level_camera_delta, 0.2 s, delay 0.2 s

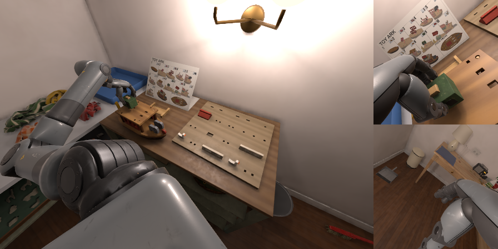R 563 273 -191, 0 100 0, 86 0 -50, 96, tips 17 -13 122, 29 106 123, 6 107 125, -18 107 121. L -321 410 591, 0 100 0, -53 0 -85, 42, tips 17 -18 123, 26 -76 125, 6 -76 124, -14 -43 57. Base. Head 52 46. Camera 613, 0 72 70, 100 0 0

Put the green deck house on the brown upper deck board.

R500500500t500500500 L501508499499500500485t505463488i498520495m500519494r500500500 B500500500
